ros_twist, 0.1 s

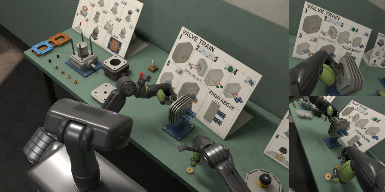R 451 -47 60, -6 24 -97, 84 54 8, 21, tips 17 22 106, 17 72 108, 7 44 74, -10 40 66, -21 39 59. L 576 123 116, 13 -82 -56, -99 -16 1, 0, tips 21 -44 80, 17 -50 125, 6 -44 74, -10 -40 66, -22 -39 60. Base. Camera -231 -403 1127, 53 46 -71, 65 -76 0

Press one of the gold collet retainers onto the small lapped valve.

right_twist: {linear: {x: -0.026, y: -0.013, z: -0.026}, angular: {x: -0.48, y: -0.36, z: 0.37}}
right_gripper: {position: 0.020}
right_thumb: {thumb_x: 0.000, thumb_y: 0.000, thumb_z: 0.000}
right_index: {index_x: 0.000, index_y: 0.000, index_z: 0.000}
right_middle: {middle_x: 0.000, middle_y: 0.000, middle_z: 0.000}
right_ring: {ring_x: 0.000, ring_y: 0.000, ring_z: 0.000}
right_little: {little_x: 0.000, little_y: 0.000, little_z: 0.000}
left_twist: {linear: {x: 0.000, y: 0.000, z: 0.000}, angular: {x: 0.00, y: 0.00, z: 0.00}}
left_gripper: {position: 0.000}
left_thumb: {thumb_x: 0.000, thumb_y: 0.000, thumb_z: 0.000}
left_index: {index_x: 0.000, index_y: 0.000, index_z: 0.000}
left_middle: {middle_x: 0.000, middle_y: 0.000, middle_z: 0.000}
left_ring: {ring_x: 0.000, ring_y: 0.000, ring_z: 0.000}
left_little: {little_x: 0.000, little_y: 0.000, little_z: 0.000}
cmd_vel: {linear: {x: 0.000, y: 0.000}, angular: {z: 0.00}}
